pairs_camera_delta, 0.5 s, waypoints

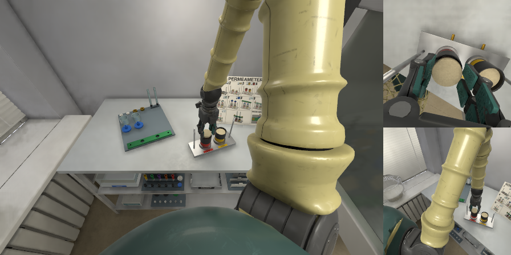R 77 19 783, -1 70 71, 93 -25 26, 50. Head -39 45. Camera 706, 0 -70 -71

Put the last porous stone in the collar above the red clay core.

position x=+0 y=+7 z=+6 rotation rx=+0.1 ry=+0.0 rz=+0.0 grip=-10 | head pan=+0.1 tilt=+0.0
